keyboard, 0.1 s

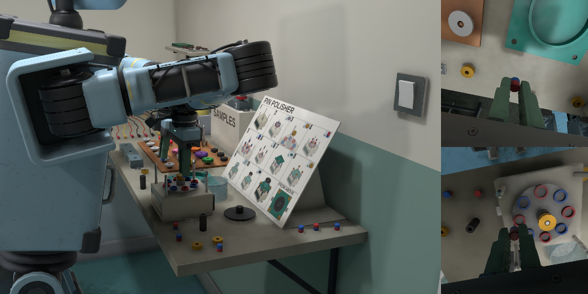R -91 397 1196, -1 100 0, -40 0 92, 13. L -180 440 1484, -14 99 -6, 37 0 -93, 13. Base. Camera 529, 0 27 96, 100 -1 0

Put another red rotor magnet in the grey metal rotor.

R> f1 w2 x3 L> x3
